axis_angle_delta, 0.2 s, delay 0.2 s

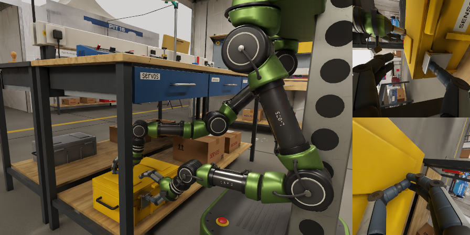R 650 224 170, 63 39 -68, 57 36 74, 0, tips 0 -10 139, 12 -1 144, -12 -1 144. L 444 236 161, 98 5 -22, -22 -1 -98, 72, tips 0 45 145, 12 -44 147, -12 -44 147. Camera -103 817 585, 56 -81 -17, -82 -58 2

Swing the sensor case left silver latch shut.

right position: -0.8 0.1 -2.1; rotation: 0.69 -0.66 -0.31 1.5; thumb: 0.0 -0.5 0.1; index: 0.0 -0.8 -0.4; middle: 0.0 -0.8 -0.4
left position: 1.6 0.1 0.2; rotation: 0.01 -1.00 -0.03 1.5; gripper: 7.2; thumb: 0.0 0.0 0.1; index: 0.0 -0.1 0.0; middle: 0.0 -0.1 0.0
